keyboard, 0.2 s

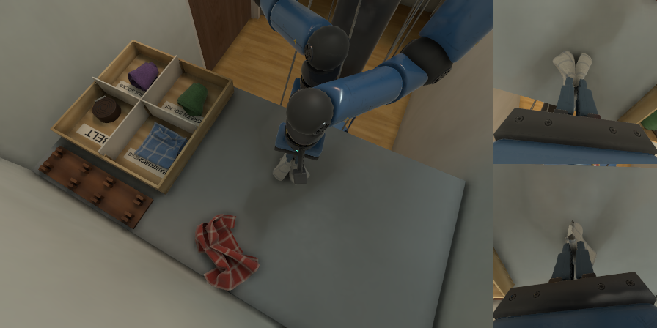R 128 566 346, -2 100 -8, 96 -1 -28, 11. L 95 569 248, 3 100 7, -96 1 29, 10. Base. Camera 731, -4 93 37, 100 4 0

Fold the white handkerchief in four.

R> r7 x5 L> r8 x5
